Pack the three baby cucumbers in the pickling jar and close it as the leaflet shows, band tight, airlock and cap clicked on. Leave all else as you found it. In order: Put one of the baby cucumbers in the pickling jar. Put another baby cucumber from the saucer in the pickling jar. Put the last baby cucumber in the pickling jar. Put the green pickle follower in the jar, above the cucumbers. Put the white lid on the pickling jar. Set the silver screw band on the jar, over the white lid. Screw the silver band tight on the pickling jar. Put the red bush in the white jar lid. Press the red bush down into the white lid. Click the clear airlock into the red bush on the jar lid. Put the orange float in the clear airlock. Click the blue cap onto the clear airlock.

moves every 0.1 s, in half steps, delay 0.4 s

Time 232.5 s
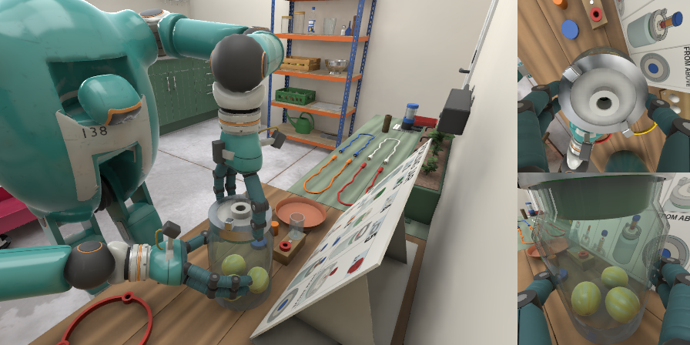C528 R495593347595517526526500404112t500435646i512564647m488563647e370563309 L497567349500600500532500405099t500558646i512442647m488442647e503510423

L499502503500614500500
L501502502500614500500
L501502502500616500500
L501502502500616500500
L501502502500612500500
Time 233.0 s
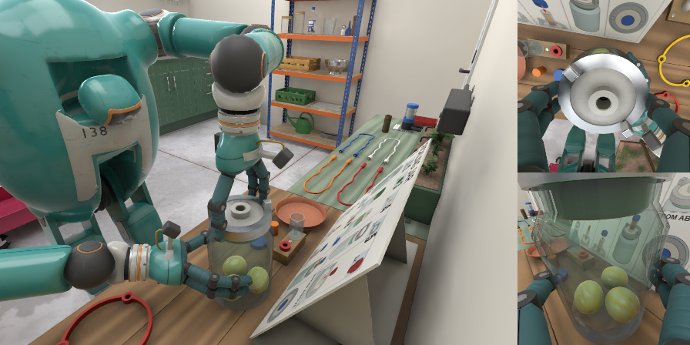C528 R495593347595517526526500404112t500435646i512564647m488563647e370563309 L497567348500600500435500424099t500558646i512442647m488442647e503509423

L501500502500612500500
L501500502500614500500e502506504
Re496508506 L501500502498612501500
L500500500498598501500
L500500500500576500500
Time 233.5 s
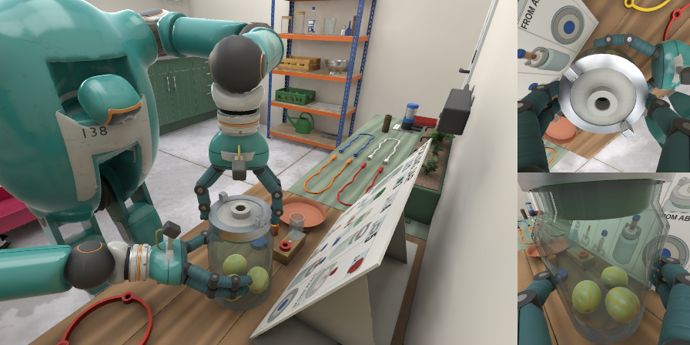C528 R495593347595517526526500404112t500435646i512564647m488563647e370563309 L497567349500600500402500518099t500558646i512442647m488442647e503508423

L500500500500544500500
L500500500500518500500
hold
hold
L500500500500518500500
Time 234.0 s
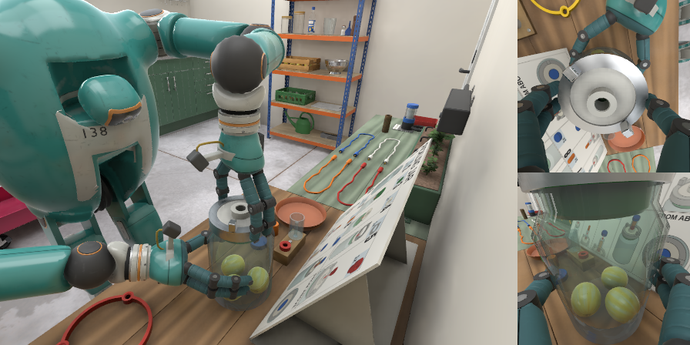C528 R495593347595517526526500403112t500435646i512564647m488563647e370564309 L497567349500600500448500585099t500558646i512442647m488442647e503509423

L500500500500532500500
L500500500500538500500
L500500500500538500500
L500500500500528500500
hold
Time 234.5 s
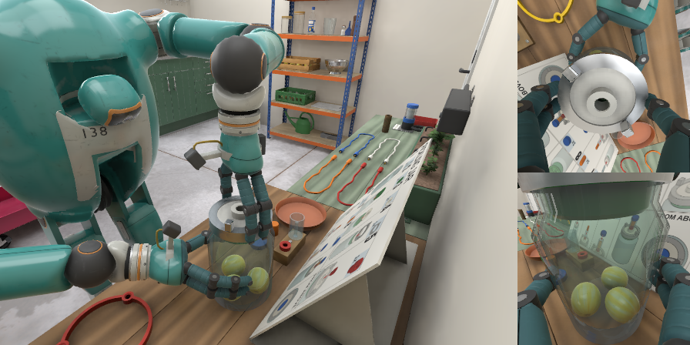C528 R495593347595517525525500403112t500435646i512564647m488563647e370564309 L497567349500600500456500590099t500558646i512442647m488442647e503509423

hold
Rt500542499i500466501m500467501 L498498501t500460496i500533499m500533499
R501498502t500514502i500488502m500489502 Lt500486501i500511501m500511501
Rt500499500i500501500m500501500 Lt500501500i500499500m500499500
Rt500498500i500502500m500502500 L498496501t500502500i500498500m500498500
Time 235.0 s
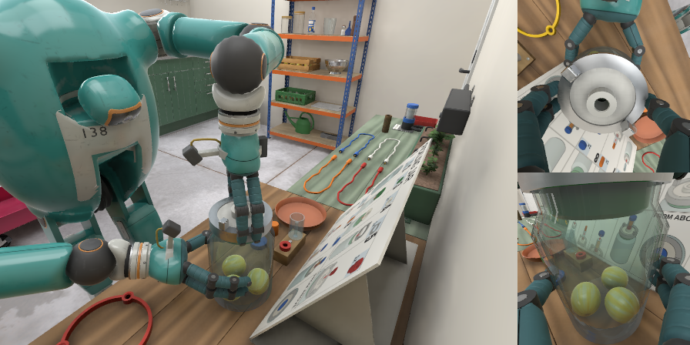C528 R495593346596517522522500403112t500435646i512564647m488563647e370564309 L497567349500600500472500596099t500558646i512442647m488441647e503509423

Rt500497500i500503501m500503501 Lt500503500i500497501m500497501
R496498500t500496500i500503501m500503501 L501494502t500504500i500497501m500497501
R477496494t500491499i500507500m500507500 L502476499t500509499i500494500m500494500
R452494486t500493499 L502456499500498500500t500498500i500503499m500503499
R425490480 L504448503500478500500t500486500i500509499m500510499
R408486473t500499500 L508454507500454500500t500485500
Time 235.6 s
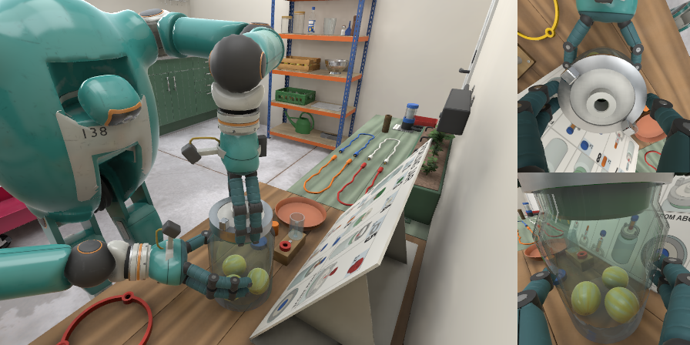C528 R494592347595517526526500403120t500431646i512568647m488568647e370564309 L497566349500600500475500597108t500562646i512437647m488437647e503508423

R413474471t500501500 L518462513500438500500i500511500m500511500
R430462473 L525470518500428500500i500512500m500512500
R473458482 L529480521500424500500t500498500i500512500m500512500
R512462492 L530484523500424500500t500497500i500511500m500512500
R534492505 L531490525501426502500t500494500i500512500m500512500
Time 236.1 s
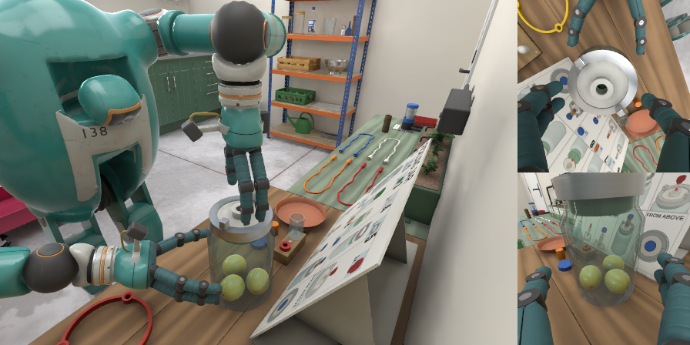C528 R475589341595518526527500404126t500424645i512574647m488574647e350560307 L499555350500600500449500586090t500552645i512445647m488445646e504502425

R540526516 L533494526501426502500t500492500i500512500m500512500
R526542520 L533498526500424500500t500491500i500512500m500512500
R510540515 L532500526500424500500t500492500i500511500m500511500
R499528507 L532506526500424500500t500489500i500505500m500505500
L531510525500424500500t500488500i500505500m500504500
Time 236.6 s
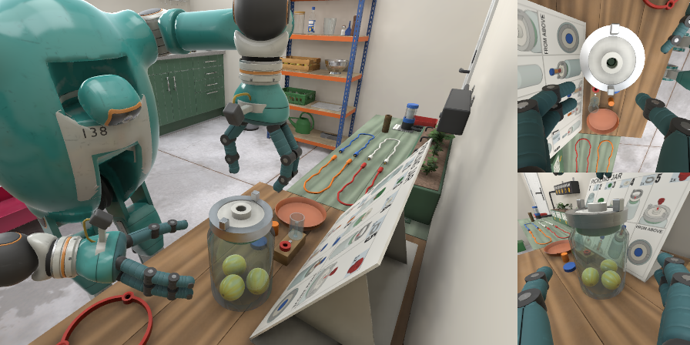C528 R477585340595518526527500404126t500425645i512574647m488574647e352556303 L507551357500600500406500533066t500546645i512462647m488463647e507500431

L531514525502424499500t500499500i500502500m500501500
L528518524502426499500t500490498i500512498m500511498
L525524523500424500500t500496500i500501500m500501500
L522530520500424500500t500488498i500508498m500508498
L517534516500424500500t500499501i500496501m500496501
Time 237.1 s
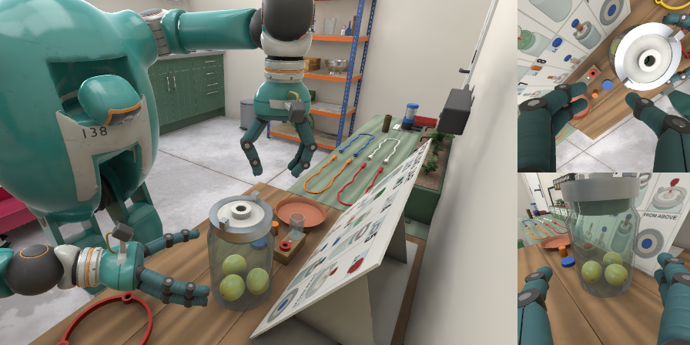C528 R478590342595517526527500404126t500425645i512574647m488574647e352562308 L515552363500600500407500464043t500532646i512472647m488472647e510500438

L513538511500424500500
L506540508500424500500i500495501
L503540505500424500500
L499540503500426500500
L498540501500426500500
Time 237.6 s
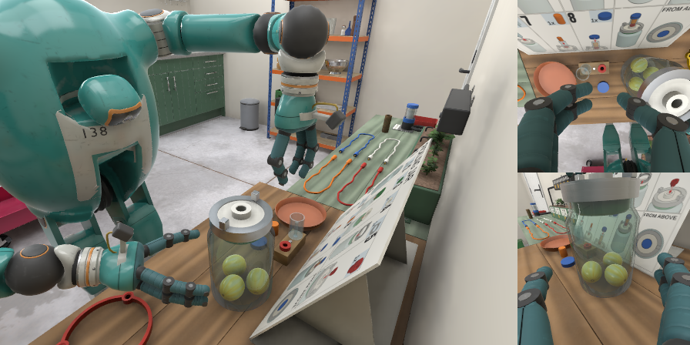C528 R478590342595518526527500404126t500425645i512574647m488574647e352562308 L520559368500600500446500416031t500525645i512477646m488477646e512504442

L497542499500424500500
L497542499500424500500
L497542499500424500500
L498542501500424500500
L499540498500428500500
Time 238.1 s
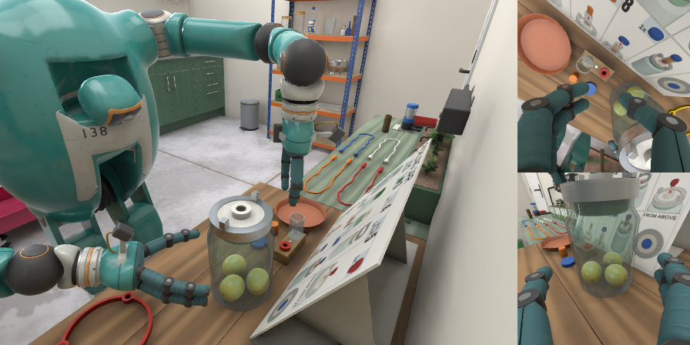C528 R478590342595518526527500404126t500425645i512574647m488574647e352562308 L521570369500600500513500401037t500527646i512474647m488474647e512510443

L500538500502432499500
L498532501500448500500
L498526501500468500500
L500514500500484500500
hold
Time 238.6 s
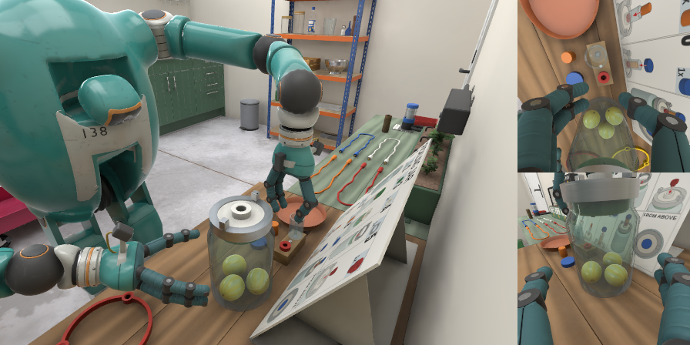C528 R478590342595518526527500404126t500425645i512574647m488574647e352562308 L520581368500600500573500431037t500527646i512474647m488474647e511516442

hold
hold
L500522500
L501544497
L501556497
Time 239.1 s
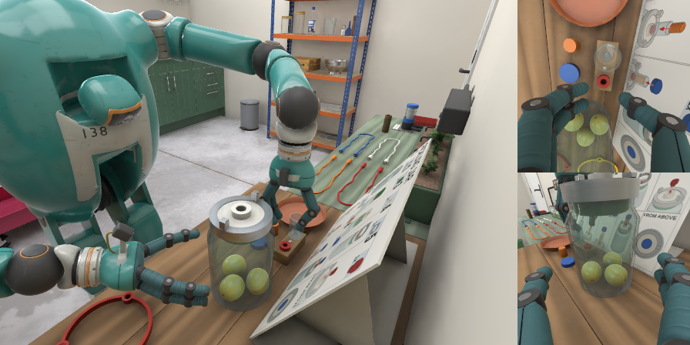C528 R478590342595517526527500404126t500425645i512574647m488574647e352562308 L520586368500600500586500449037t500527646i512474647m488474647e511518442

L501554497t500495500i500505500m500505500
L500548500t500488500i500512500m500512500
L500538500t500488500i500512500m500512500
L500522500t500498499i500502499m500502499
L500508500t500496498i500504498m500504498
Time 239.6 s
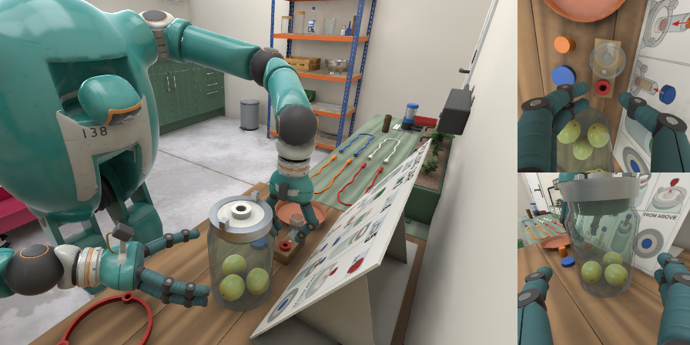C528 R478590342595518526527500404126t500425645i512574647m488574647e352562308 L521596368500600500586500448036t500527646i512474647m488474647e509524440

Lt500496498i500503499m500503499
hold
hold
hold
hold
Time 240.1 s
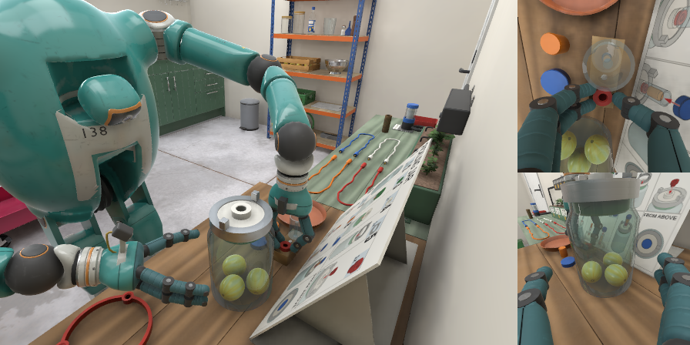C528 R478590342595518526527500404126t500425645i512574647m488574647e352562308 L520601368500600500586500448018t500518645i512483646m488483646e508526440

L500492500
L500478500
L499456498
L495440496
L493420495
L490404494
L488390495
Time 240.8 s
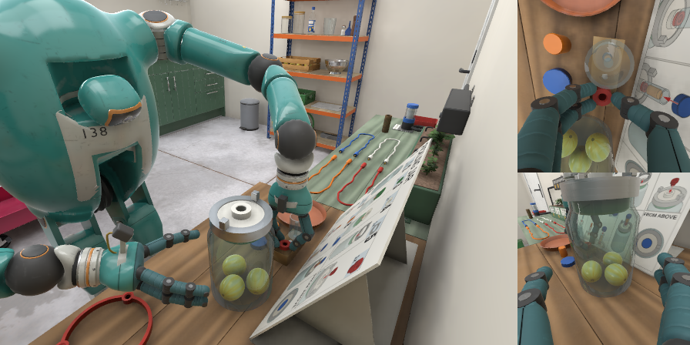C528 R478590342595518526527500404126t500425645i512574647m488574647e352562308 L520598368500600500586500448018t500518645i512483646m488483647e509524440

L486388494
L480390488
L471398479
L454416458
L439440442
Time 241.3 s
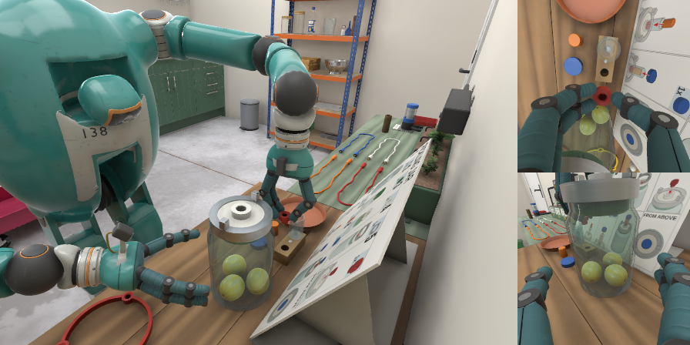C528 R478590342595517526527500404126t500425645i512574647m488574647e352562308 L517571367500600500586500448018t500518645i512483646m488483647e511511441

L430466430
R500500500 L432488429
L443502442
L460504458
L480504479
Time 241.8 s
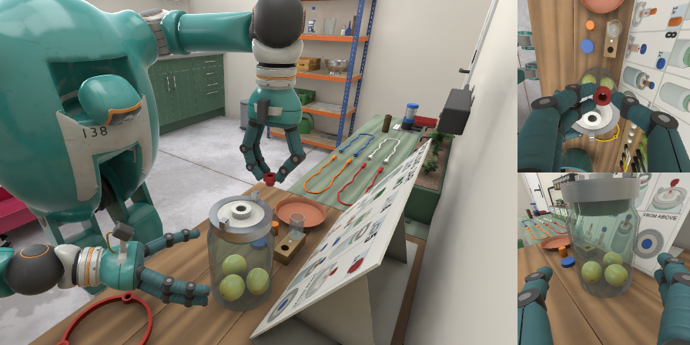C528 R478590342595517526527500404126t500425645i512574647m488574647e352562308 L504551355500600500586500448018t500518645i512483646m488483647e506500429

hold
hold
hold
L509508509
L515518517
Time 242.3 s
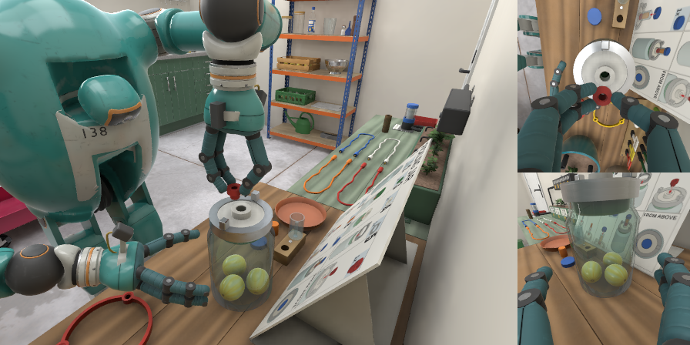C528 R478590342595517526527500404126t500425645i512574647m488574647e352562308 L495551345500600500586500448018t500518645i512483646m488483647e501500419

L515524517
L507526510
L502526504
L500522500
L500514500
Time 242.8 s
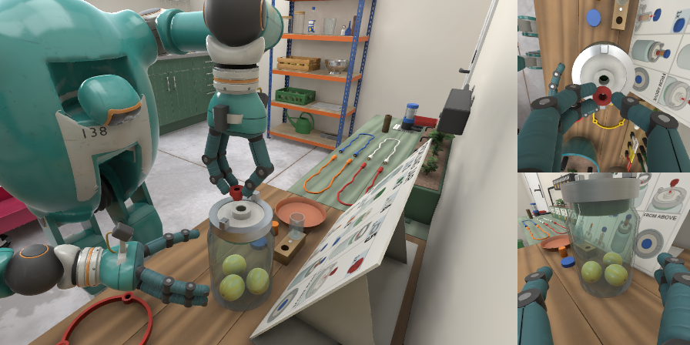C528 R478590342595518526527500404126t500425645i512574647m488574647e352562308 L497554348500600500586500448018t500518645i512483646m488483647e503502422

hold
hold
hold
L500508500
L500512500t500498499i500502499
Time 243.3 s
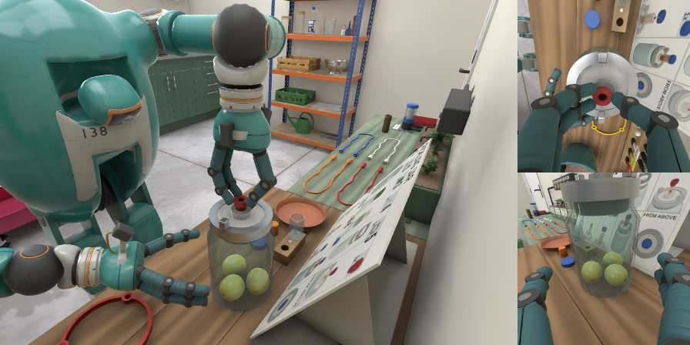C528 R478590342595517526527500404126t500425645i512574647m488574647e352562308 L498559348500600500586500448018t500518645i512483646m488483647e503504423

L500510500t500499500i500501500m500501500
Lt500501500i500499500m500499500
L500504500t500502500i500497500m500498500
Lt500504500i500496500m500496500
Lt500503500m500497500
Lm500497500
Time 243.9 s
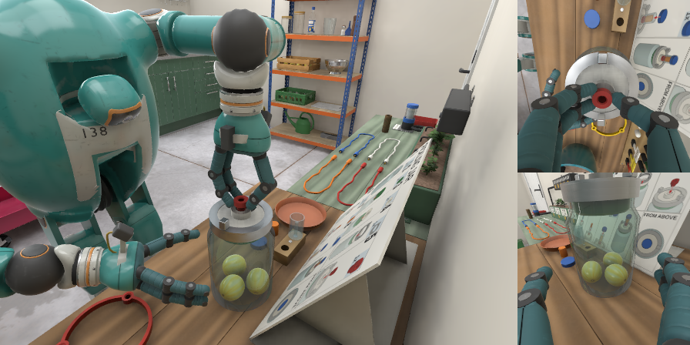C528 R478590342595518526527500404126t500425645i512574647m488574647e352562308 L498560348500600500586500448018t500518645i512483646m488483647e503505423

Li500498500
Li500499500
L500498500t500501500
L500496500
L500488500
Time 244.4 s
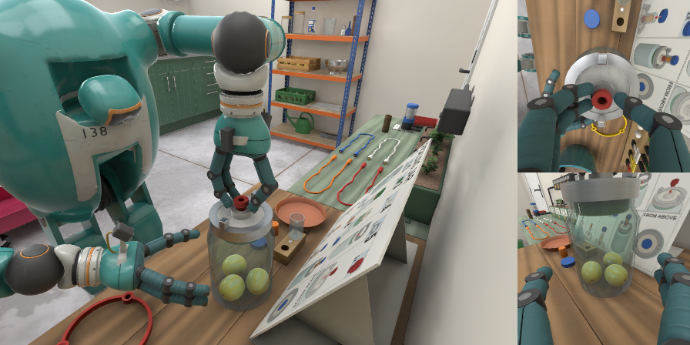C528 R478590342595517526527500404126t500425645i512574647m488574647e352562308 L498561348500600500586500448026t500522645i512479646m488479647e503505423

L500482500
L498480501
L496482502
L496488502
L498496501
hold
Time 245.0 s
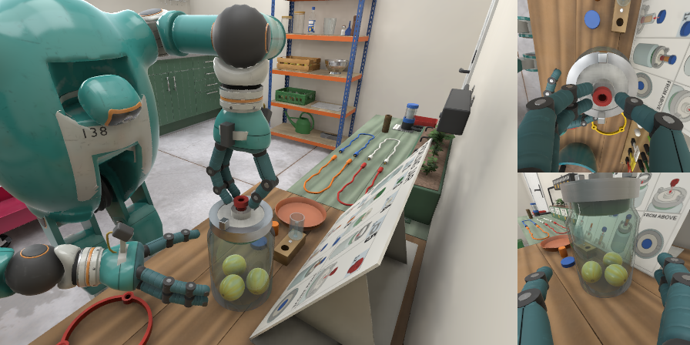C528 R478590342595517526527500404126t500425645i512574647m488574647e352562308 L498558348500600500586500448027t500523645i512479646m488478647e503504423

hold
L488500506
L477500512
L480502513
L487506509
L493514504
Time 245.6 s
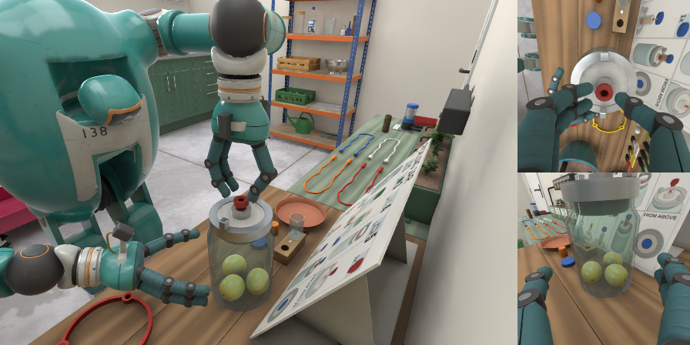C528 R478590342595518526527500404126t500425645i512574647m488574647e352562308 L497556349500600500586500448027t500523645i512479646m488478647e503503423

L498520501
L498526501t500500501
L498532501
L496538502
L495540503t500498501
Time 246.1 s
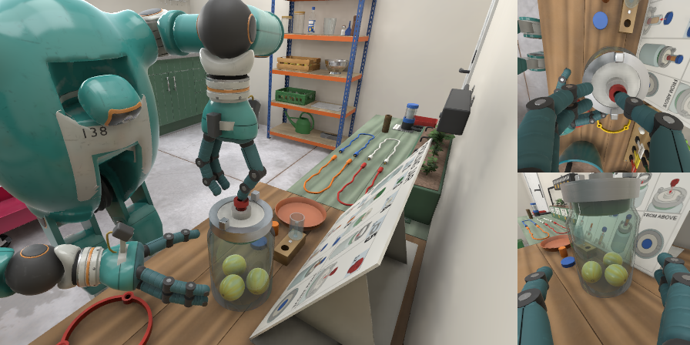C528 R478590342595517526527500404126t500425645i512574647m488574647e352562308 L493557351500600500586499448027t500522645i512479646m488478647e504504425

L496542505t500498501
L494544505
L494544505t500498502
hold
hold
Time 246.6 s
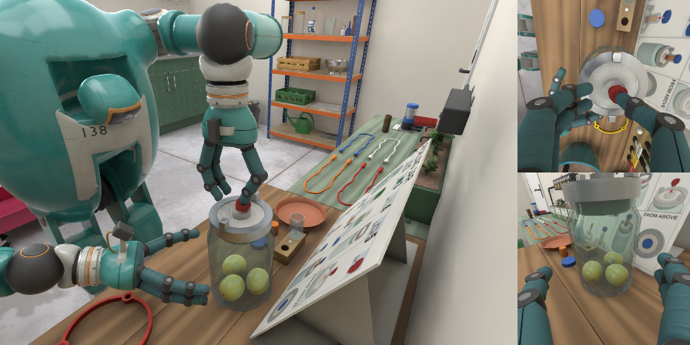C528 R477590342595518526527500404126t500425645i512574647m488574647e352562308 L494558350503600497586496449028t500523644i512479646m488478647e504504425

Lt500500503
L492540506t500500504
L492528506
L494514505
L494502505t500500503
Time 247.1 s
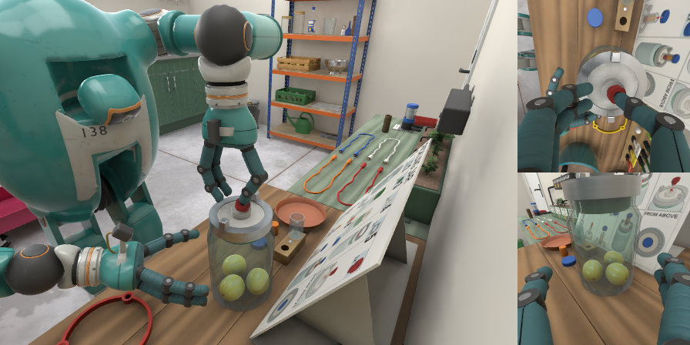C528 R477591342595518526527500404126t500425645i512574647m488574647e352562308 L494559350504600497586495449026t500522644i512479646m488478647e505504426

L496492505
L494486505
L493486504t500498499
L493492504t500499498
L495500503t500500497
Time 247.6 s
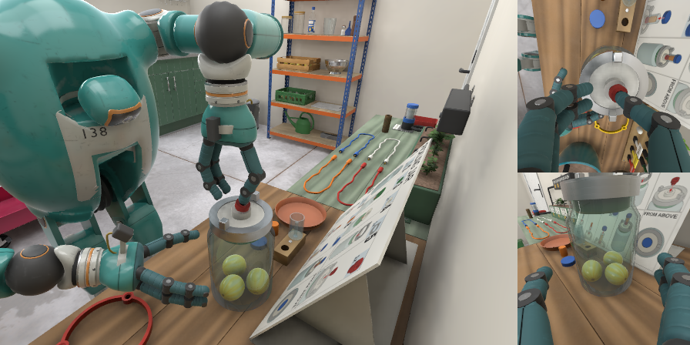C528 R478591342595518526527500404126t500425645i512574647m488574647e352562308 L493558351502600499586498448029t500525648i512479646m488478647e505504425

hold
hold
hold
hold
hold
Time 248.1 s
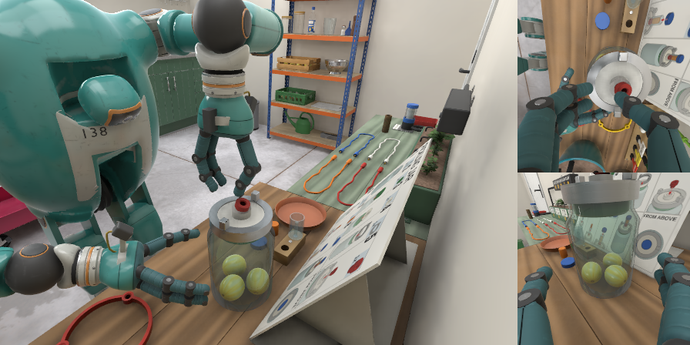C528 R478590342595517526527500404126t500425645i512574647m488574647e352561308 L492555352500600500586500448027t500522646i512479646m488478647e505502425

hold
L500504500
L500506500
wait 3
L498508501
L498514501
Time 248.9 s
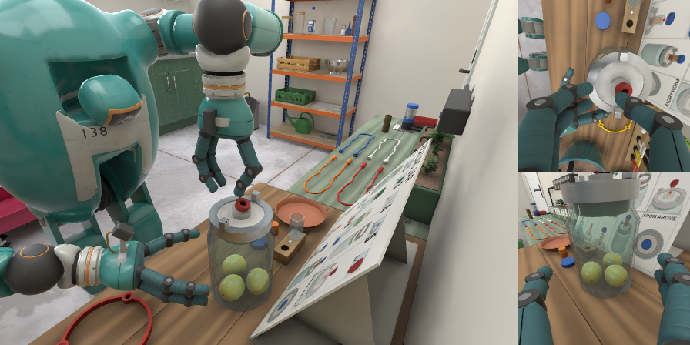C528 R478590342595517526527500404126t500425645i512574647m488574647e352562308 L492556352500600500586500448027t500523645i512479646m488478647e504503425

L499518503
L499518503
L499524503
L498530505
L500528504t500503502
L500530504
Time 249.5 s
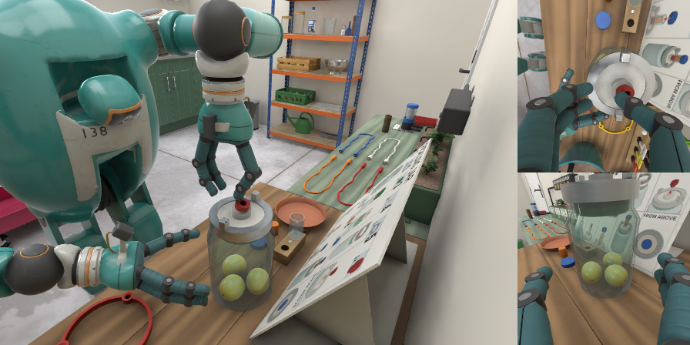C528 R478590342595517526527500404126t500425645i512574647m488574647e352562308 L491558352501600499586499448026t500522644i512479646m488478647e505504426

L500530504t500505503
Lt500506504
Lt500507504
Lt500508505
L499526507t500510505
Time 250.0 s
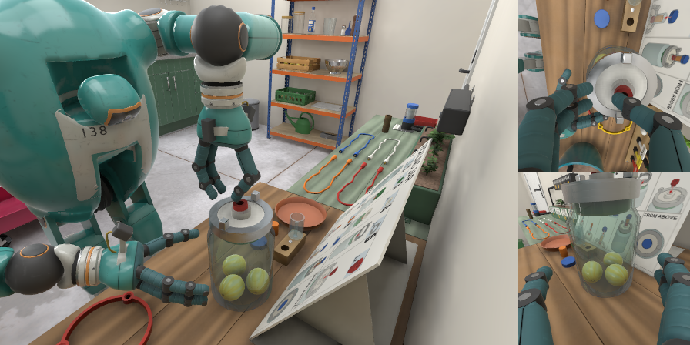C528 R477590342595518526527500404126t500425645i512574647m488574647e352562308 L491559352502600498586497448023t500519643i512479646m488478647e505505426

L501506506
L504482507t500515504i500496500m500496500
L521464514t500522502i500490500m500490500
L537452524t500514500
L557472540t500502498
L575502554t500495498
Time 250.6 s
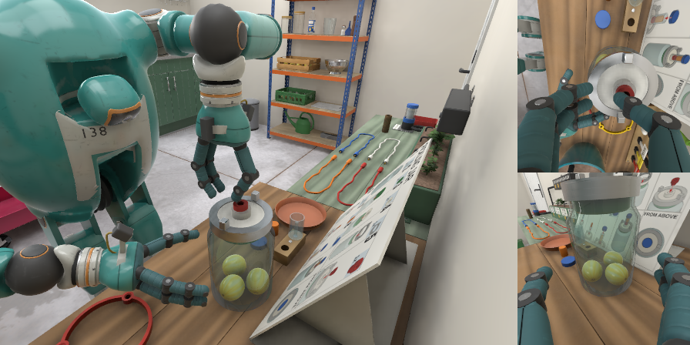C528 R478591342595518526527500404126t500425645i512574647m488574647e352562308 L492557353501600500585499448035t500529648i512477646m488477647e505504426

L582530559
L581544557t500497499
L575556554
L569564550
L561572545
